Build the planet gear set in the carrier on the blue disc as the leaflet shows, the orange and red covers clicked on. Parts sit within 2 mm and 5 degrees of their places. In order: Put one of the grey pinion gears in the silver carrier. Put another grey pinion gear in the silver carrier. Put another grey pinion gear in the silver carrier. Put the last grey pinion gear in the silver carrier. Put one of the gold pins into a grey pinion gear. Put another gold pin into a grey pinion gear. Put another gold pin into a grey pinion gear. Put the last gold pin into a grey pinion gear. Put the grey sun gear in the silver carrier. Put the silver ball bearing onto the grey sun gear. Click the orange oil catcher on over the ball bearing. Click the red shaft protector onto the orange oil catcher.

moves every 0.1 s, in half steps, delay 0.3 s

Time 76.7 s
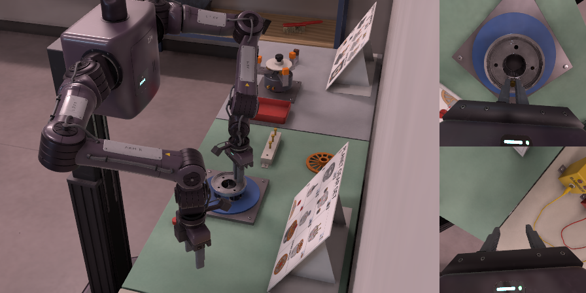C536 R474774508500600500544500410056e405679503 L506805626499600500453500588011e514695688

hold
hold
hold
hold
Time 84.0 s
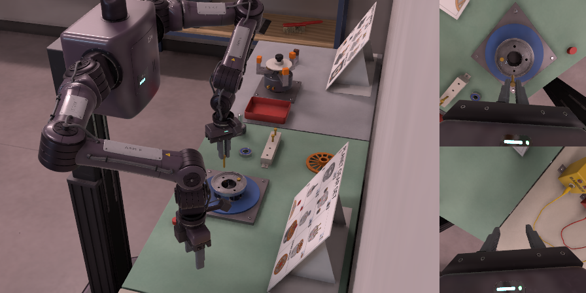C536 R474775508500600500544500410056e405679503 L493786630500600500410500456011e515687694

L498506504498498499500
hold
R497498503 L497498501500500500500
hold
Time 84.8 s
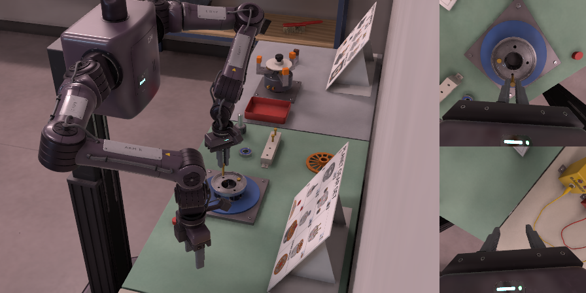C536 R474774509500600500544500410056e405679503 L493792630500600500412500453011e514690693

L498516504
L497520503
L499524502
L499528502
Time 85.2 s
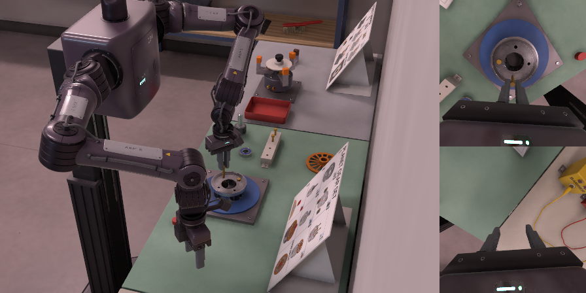C536 R474774509500600500544500410056e405679503 L493796630500600500412500453011e514692692

L498532504
L499528502
L499520502
L499510502
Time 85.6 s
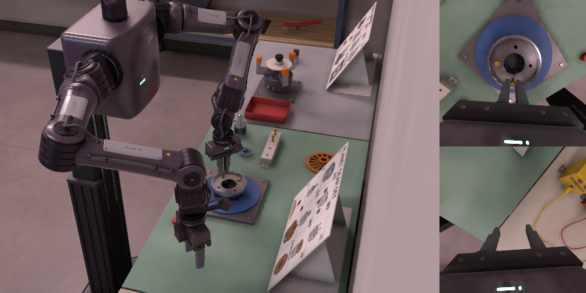C536 R474774509500600500544500410056e405679503 L493803630500600500412500453011e514696691

hold
hold
L498500504500500500510
L498500504500500500507
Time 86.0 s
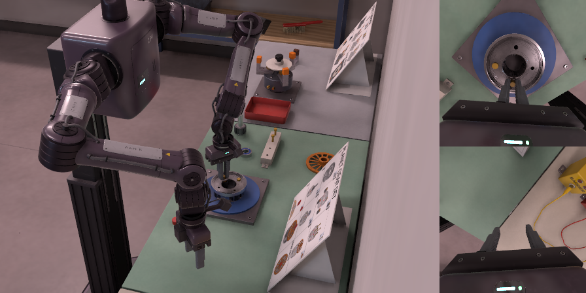C536 R474774509500600500544500410056e405679503 L493805630500600500412500453011e514697691

hold
L499498502
hold
hold
hold
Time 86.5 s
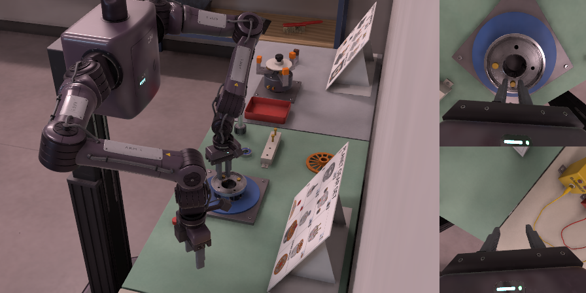C536 R474774509500600500544500410056e405679503 L493805630500600500412500453018e514697691

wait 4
L498500504
hold
hold
hold
L498478504
L498456504498500499510
L500444504498502499500
L503444510500504500500
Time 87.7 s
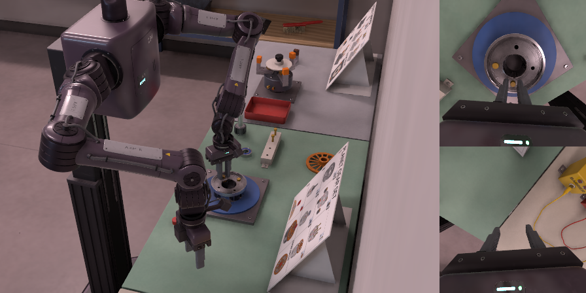C536 R474774509500600500544500410056e405679503 L493803630500600500412500453018e514696691

L515462526502506501500
L529484544502508501500
L544500566500508500500
L554504580500510500500e482478575
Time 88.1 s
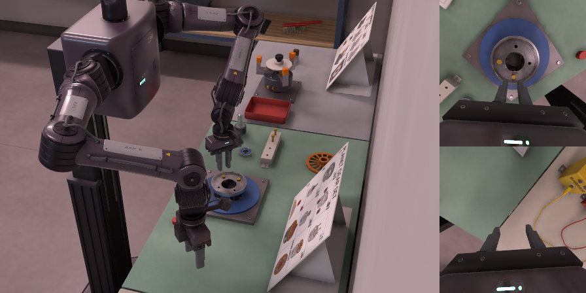C536 R474774509500600500544500410056e405679503 L494793631500600499411500455028e514690696

L558506586500510500500
L560506587498510499500
L558506586500510500500
L558506586500510500500
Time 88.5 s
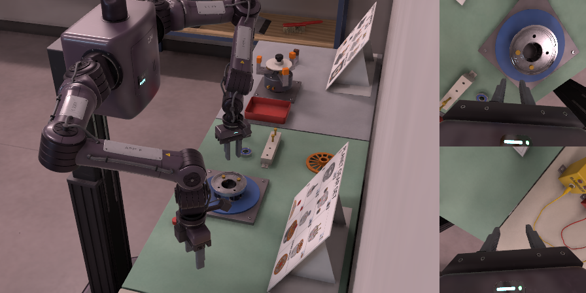C536 R474774509500600500544500410056e405679503 L505793646500600500408500462028e510686712

L558506584500510500500
L560506585501510498500e467504549
L560504585501510498500
L558506586500510500500
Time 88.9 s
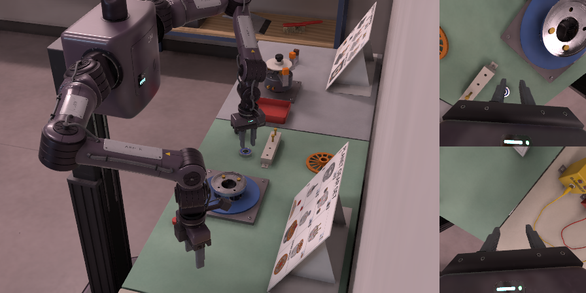C536 R474774509500600500544500410056e405679503 L518794665499600500405499469028e502684727

L555504581500510500500
L550506572500510500500
L535514551e494512504
L519522532501502498500e501518498
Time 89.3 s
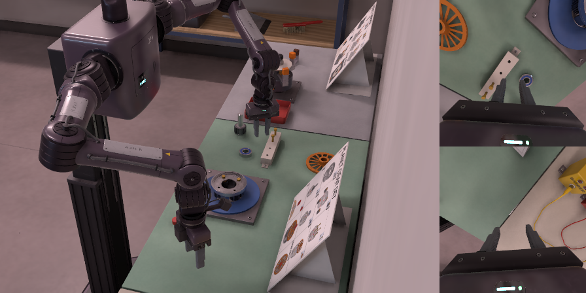C536 R474774509500600500544500410056e405679503 L532796683500600500403500476028e496684735

L507516516
L500504504
hold
hold
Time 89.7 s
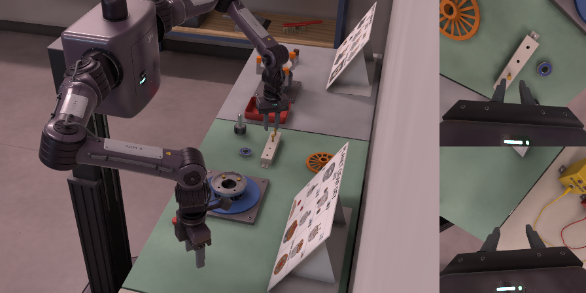C536 R474774509500600500544500410056e405679503 L539800693500600500402500480028e495687736

hold
hold
L498498499
L499498497
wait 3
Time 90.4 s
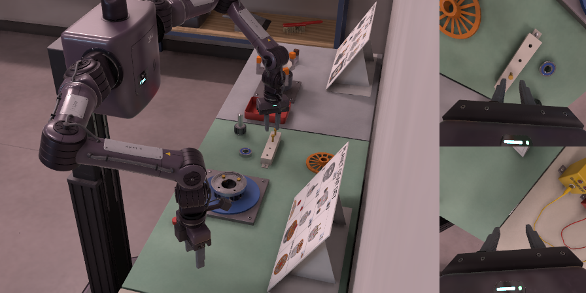C536 R474774509500600500544500410056e405679503 L539799693500600500402500480028e495687736

L504516502
L510532502
L506534502
L502528501
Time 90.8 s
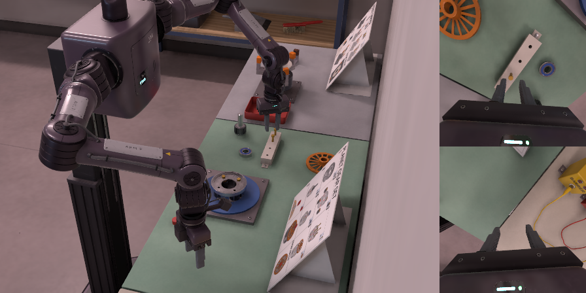C536 R474774509500600500544500410056e405679503 L539801693500600500402500480028e496687735

L497516501
hold
L497498501500500500500
L497498501500500500479
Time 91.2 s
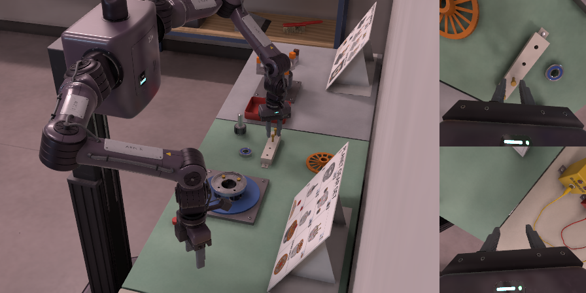C536 R474774509500600500544500410056e405679503 L541807693500600500402500480028e498690733

hold
hold
hold
hold
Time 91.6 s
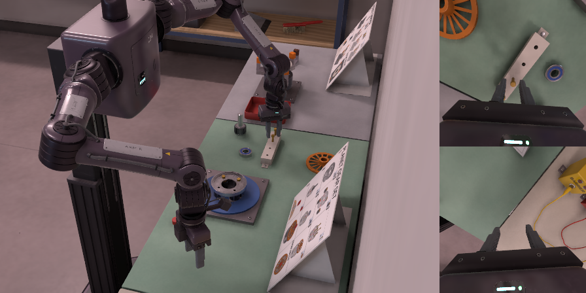C536 R474774509500600500544500410056e405679503 L540807693500600500402500480024e498690732

hold
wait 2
L497474501
L498450499
L495434491
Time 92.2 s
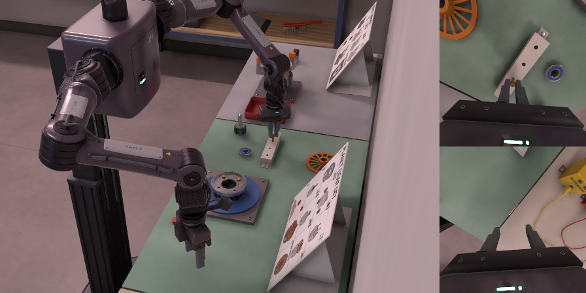C536 R474774509500600500544500410056e405679503 L540807693500600500402500480011e498690733

L487432479500498500500
L475450451500496500500
L462472424502494501500
L454482406502492501500e536496459
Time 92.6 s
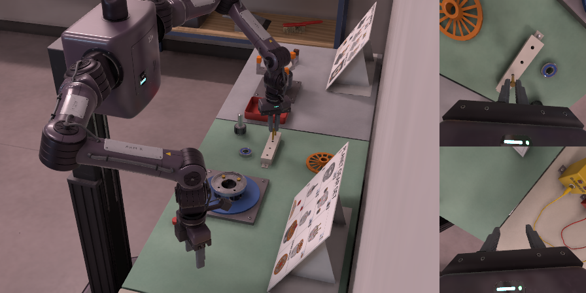C536 R474774509500600500544500410056e405679503 L540796692501600500402500480011e495685736

L450486400499490502500
L448486399499490502500
L450486400500490500500
L449486402500490500500
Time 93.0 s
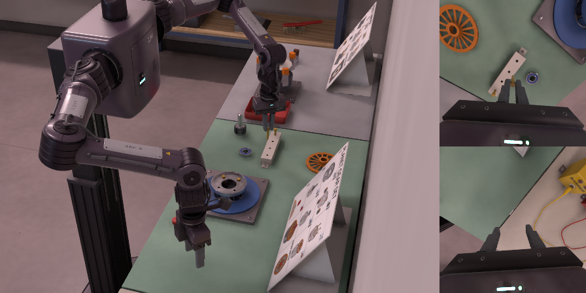C536 R474774509500600500544500410056e405679503 L532790674500600500403500475011e501685730

L448484401498490499500
L450484400498490499500e535506415
L450486400500490500500e533502410
L450486400500490500500e526508405
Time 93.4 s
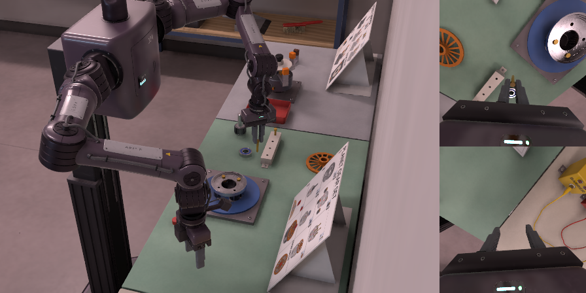C536 R474774509500600500544500410056e405679503 L521787652500600500406500467011e509686715

L449486402500490500500e519506400
L453486409498492499500e513484399
L460490423498492499500e505488414
L472510447499492502500e500508437
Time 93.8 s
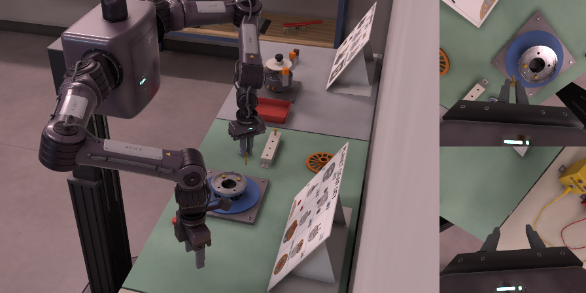C536 R474774508500600500544500410056e405679503 L510784629500600500408500460011e514687694

L485532474499494502500
L494544493
L500542500498498499500
L498528504
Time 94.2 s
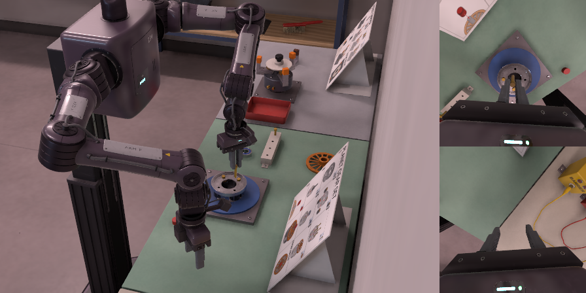C536 R474775508500600500544500410056e405679503 L502785614500600501411500454011e515688680

hold
hold
hold
hold
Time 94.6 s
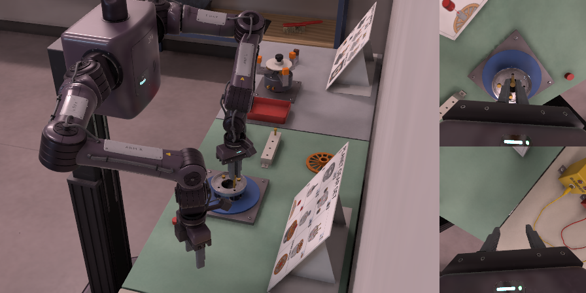C536 R474774509500600500544500410056e405679503 L502792613500600500412500453011e514691679

hold
hold
L498498504
L498498504
hold
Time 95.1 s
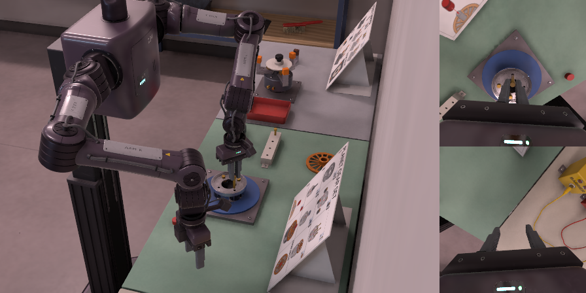C536 R474774509500600500544500410056e405679503 L502792614500600500412500453011e514691679

hold
L498506504
L498514504
L498516504
L499516502
L499520502
L498524504
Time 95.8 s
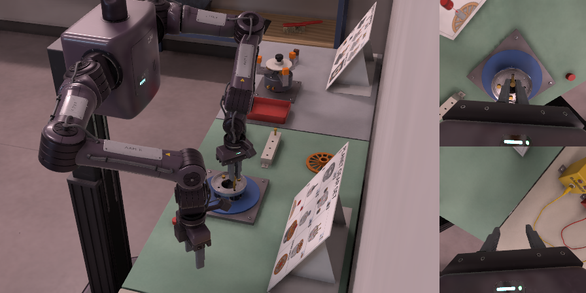C536 R474774509500600500544500410056e405679503 L502794614500600500412500453011e514693679

L498528504
L498532504
L498530504
L498522504
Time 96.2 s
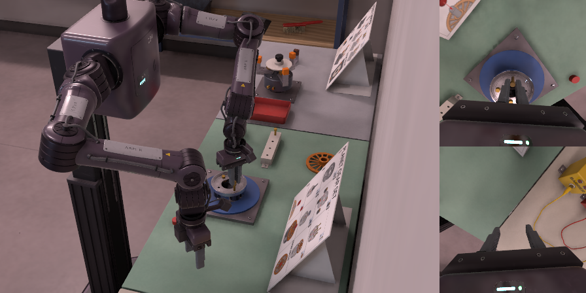C536 R474774509500600500544500410056e405679503 L502799614500600500412500453011e514696678

hold
hold
hold
L500500504501500498510
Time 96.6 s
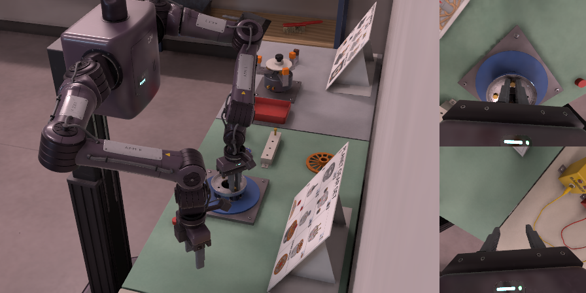C536 R474774508500600500544500410056e405679503 L502805613500600500412500453011e513698677

L500498504501500498507
hold
hold
hold
hold
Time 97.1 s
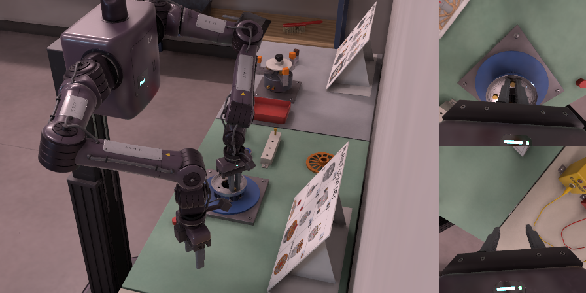C536 R474774508500600500544500410056e405679503 L502805614500600500412500453016e513698677

hold
hold
hold
L497476501
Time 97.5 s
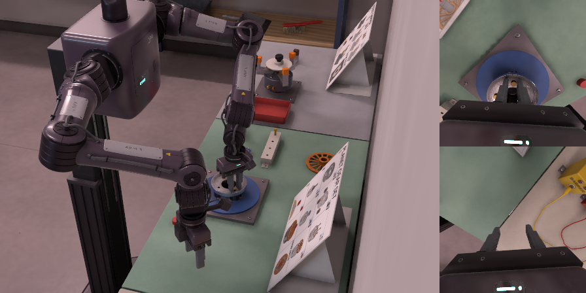C536 R474774509500600500544500410056e405679503 L502805614500600500412500453018e513698677

L498452504500500500510
L501440507500498500500
L503444514
L513464538499496502500
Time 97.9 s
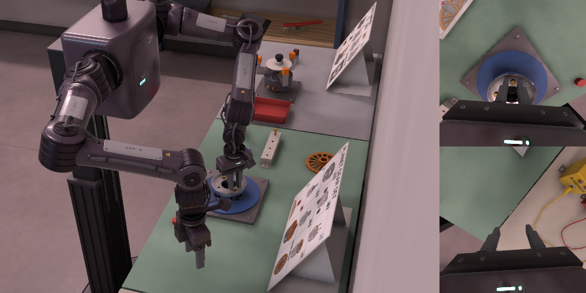C536 R474774508500600500544500410056e405679503 L502800614501600500412501453018e514696678

L524488564500494500500
L536500586500494500500e498486575
L542504599500494500500e492482588
L544506604500492500500e485486589
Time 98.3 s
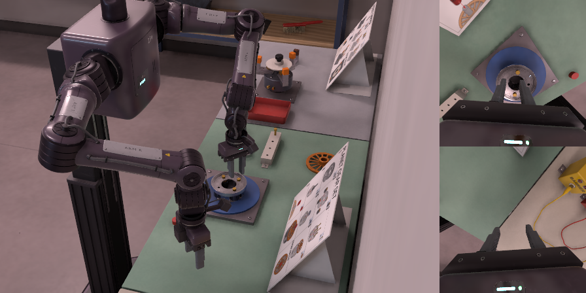C536 R474774508500600500544500410056e405679503 L506792621500600500413500450028e515691688

L543506606500492500500
L542504604500492500500
L542504604500494500500
L545504602500494500500
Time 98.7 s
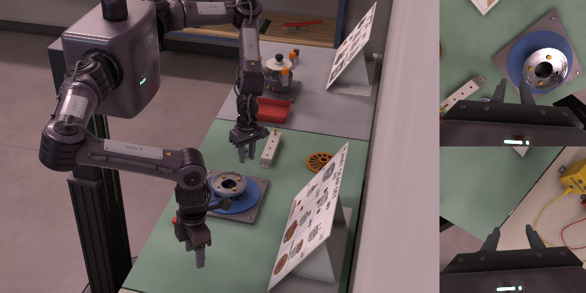C536 R474774509500600500544500410056e405679503 L516793643500600500416500446028e511687708

L544506604500492500500
L542506604500492500500
L544506604500492500500e468490545
L544504604500492500500
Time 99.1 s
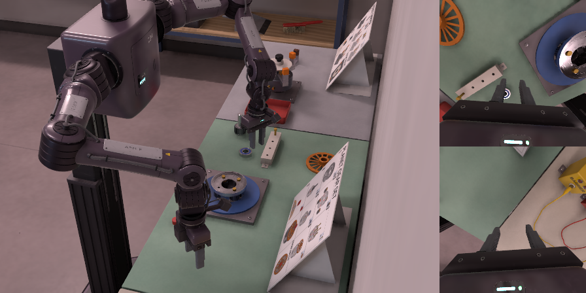C536 R474774509500600500544500410056e405679503 L525794666500600500419500441028e503686726

L543504602501492498500
L540504598503494499500
L536506591502494501500
L528514568
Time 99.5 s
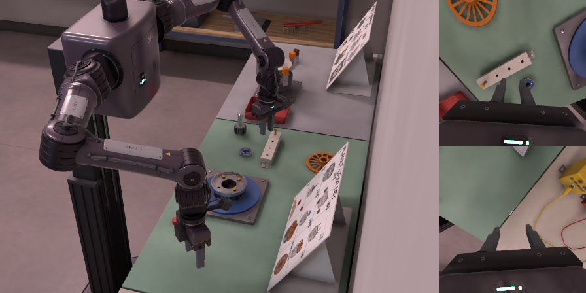C536 R474774509500600500544500410056e405679503 L535796688500600500423500436028e495685736

L516520541500498500500
L506514518
L500504504
hold
